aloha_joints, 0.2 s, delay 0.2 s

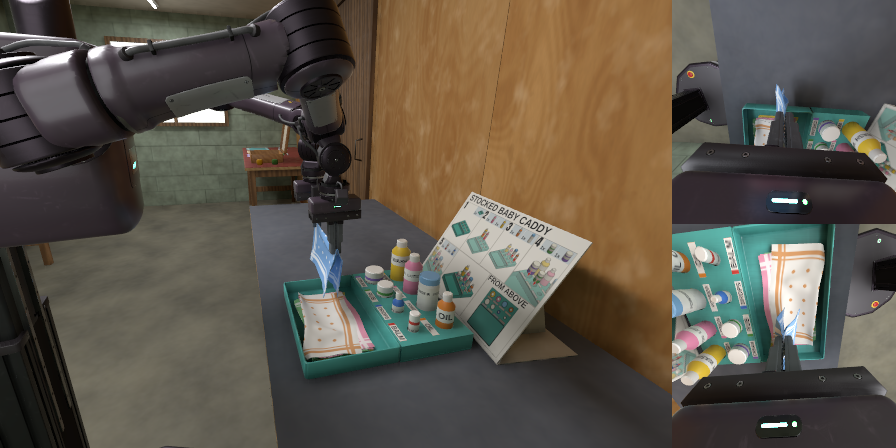R joints 107 14 -115 87 -69 15 83, 515 -45 192, 3 0 -100, -98 18 -3, 2. L joints 104 28 -113 85 -73 12 46, 550 149 191, 3 -1 -100, 98 -18 3, 2. Torso joints 764. Base. Camera 195 -695 493, 42 85 -32, 90 -44 1
[1.814, 0.491, -1.971, 1.483, -1.278, 0.209, 0.804, 0.02, 1.869, 0.246, -2.015, 1.526, -1.203, 0.270, 1.456, 0.02, 0.764, 0.000, 0.000, 0.000]

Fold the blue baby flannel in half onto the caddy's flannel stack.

[1.784, 0.343, -1.936, 1.389, -1.270, 0.195, 0.867, 0.00, 1.902, 0.382, -2.071, 1.593, -1.175, 0.232, 1.377, 0.00, 0.765, 0.000, 0.000, 0.000]
